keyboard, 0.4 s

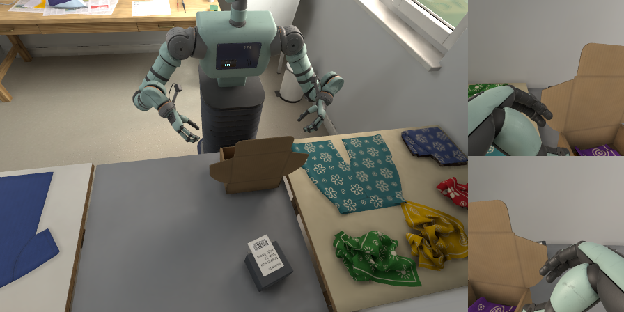R -93 680 600, 79 61 0, 6 -8 -99, 40, tips 13 13 104, 18 66 105, 4 65 105. L 315 680 671, -74 61 -27, -28 8 96, 40, tips 13 -13 104, 18 -66 106, 3 -66 106. Base. Camera 1704, 5 80 59, 100 -6 0

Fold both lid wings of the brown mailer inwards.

R> d1 s9 L> d2 s8
